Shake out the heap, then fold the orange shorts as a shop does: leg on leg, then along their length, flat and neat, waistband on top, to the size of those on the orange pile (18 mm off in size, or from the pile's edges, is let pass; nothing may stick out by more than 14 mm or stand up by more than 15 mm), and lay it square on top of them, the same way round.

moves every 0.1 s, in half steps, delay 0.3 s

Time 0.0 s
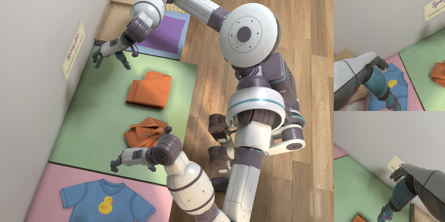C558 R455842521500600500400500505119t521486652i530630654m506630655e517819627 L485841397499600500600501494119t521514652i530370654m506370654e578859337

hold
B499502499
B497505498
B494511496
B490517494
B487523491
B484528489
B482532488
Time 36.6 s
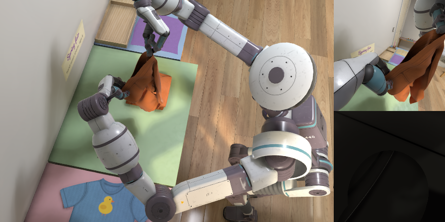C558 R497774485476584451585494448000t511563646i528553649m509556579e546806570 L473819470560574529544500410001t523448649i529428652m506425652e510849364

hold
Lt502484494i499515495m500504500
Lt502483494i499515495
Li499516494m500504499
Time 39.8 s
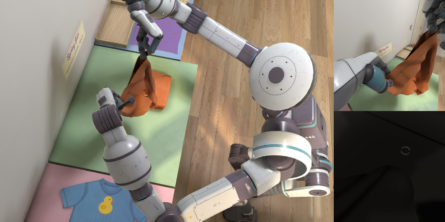C558 R491780486475582448588496452000t511563646i528553648m509556579e544810568 L468816453535587535567503426000t522447651i530429654m506433653e516844346

R486514502499498503500 L499480470493480514500i499520492
R484514503 L499480470492482512500
R484512503499496503500 L500480471492482512500m501506497
R486512502 L501480473495482513500
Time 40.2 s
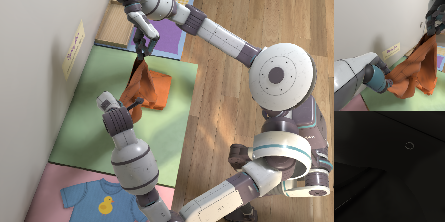C558 R488782486475581447589497454000t511563646i528553648m509556579e543812567 L467813447522591535576506436000t522447651i531430654m506433653e520840338

R486512502 L502478475495480513500
R486512502499498503500 L503476479493482514500
R486512504 L502476481492482512500
R486512504499498503500e500502500 L503476483492482512500
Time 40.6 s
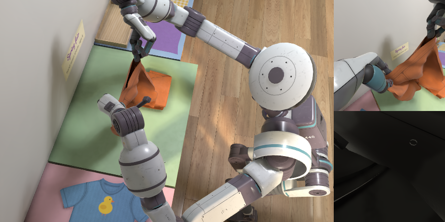C558 R485785486475581446590498456000t511563646i528553648m509556579e542813566 L466810441511594533583510445000t522447651i532430655m506433653e523836332

R488512503499498503500 L503476483494482511500
R487510501499496503500 L504476485494484511500
R487512501 L503478488494484511500
R487510501 L504478489493486510500
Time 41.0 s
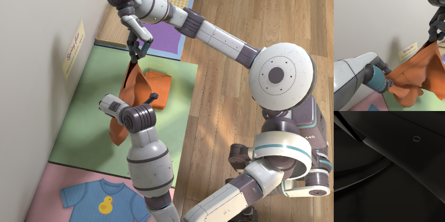C558 R482787487475580445590499457000t511563646i528553648m509556579e541814565 L466805437498595530588515455000t522447651i532430655m506433653e524832329

R490510502500498500500 L503482492495486509500
R493508503 L505480496495488509500
R492508502499498503500 L505484496497488508500
R492506502 L505484496496490506500
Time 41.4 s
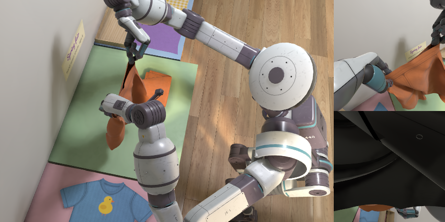C558 R479790487475579445591499459000t511563646i528553648m509556579e541815564 L466800434487596525591521466000t522447651i532430655m506433653e525828328

L503488497498492505500
R498500501
hold
hold
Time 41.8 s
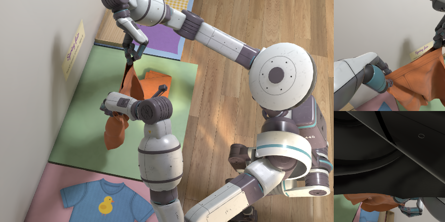C558 R478791487475579444592500460000t511563646i528553648m509556579e540816564 L467797433480596521593525472000t522447651i532430655m506433653e525826329

hold
R501500502
hold
hold
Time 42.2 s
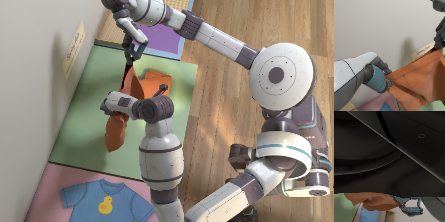C558 R478791487475579444592500460000t511563646i528553648m509556579e540816564 L467796433479596521593526473000t522447651i532430655m506433653e525825329

hold
hold
hold
hold
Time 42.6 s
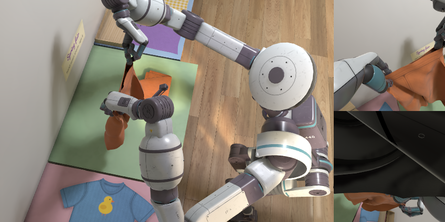C558 R478792487475579444592500460000t511563646i528553648m509556579e540816564 L467796433479596521593526473000t522447651i532430655m506433653e525825329

hold
hold
hold
hold
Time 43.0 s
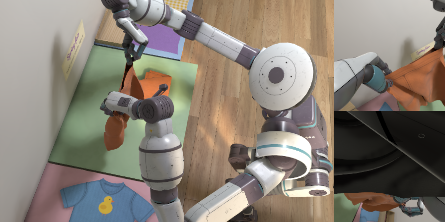C558 R478792487475579444592500460000t511563646i528553648m509556579e540816564 L467796433479596521593526473000t522447651i532430655m506433653e525825329

hold
hold
hold
hold
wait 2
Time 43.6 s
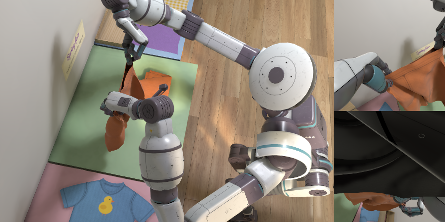C558 R478792487475579444592500460000t511563646i528553648m509556579e540816564 L467796433479596521593526473000t522447651i532430655m506433653e525825329

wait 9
R500500500 L502498499498500501500
R502504499 L503494501
R501510497500502500500 L502488504496498502500
R503514497 L500484504495498503500
R502518495500504500500 L501480506494498505500
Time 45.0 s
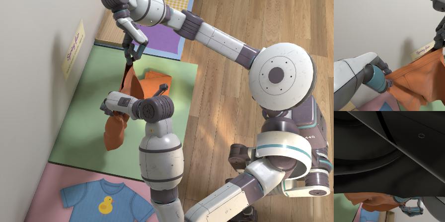C558 R478792487475579444592500460000t511563646i528553648m509556579e540816564 L467796433479596520593526473000t522447651i532430655m506433653e524825329

R503522492e509514514 L503478507492498506500
R503524488498504501500 L503476507492498506500
R503524488 L503474507492496506500
R500524487500504500500 L503472507492496506500
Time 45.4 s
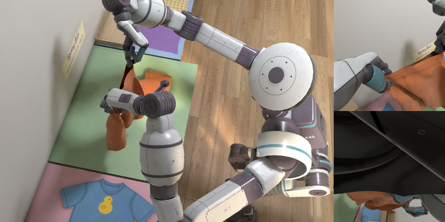C558 R478795486474579445591501458000t511563646i528553648m509556579e541818565 L467793434476596517592527473000t522447651i532430655m506433653e523822331

R500526485 L504472509490496507500e493466514
R499528483499502498500 L502472508490498507500e494464516
R501530482 L503472507492498506500e493468519
R500528480 L503474507492496506500
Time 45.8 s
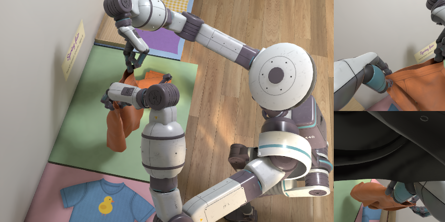C558 R478800484473579445590501456000t511563646i528553648m509556579e542821566 L467788435472596510592529474000t522447651i532430655m506433653e521818335

R499528478 L502474508492496506500
R498528477 L502476508492498506500
R498526477 L503478507492498506500
R499524478 L503480507494498505500
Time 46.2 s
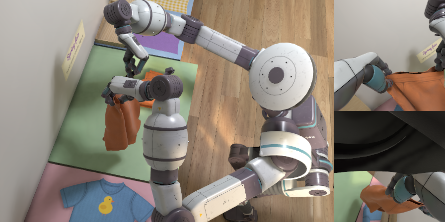C558 R478806480473579445590500456000t511563646i528553648m509556579e541825566 L468782436468595504591532474000t522447651i532430655m506433653e520811338

R500520480e498512496 L503480505495498503500e500474509
R499518483t512512496i501490495e499508498 L502484504495498503500e505472502
R499510489t511505499i500497498m500500502 L501490502e505478497
Rt507492504i497509503m500498508 Le502494499
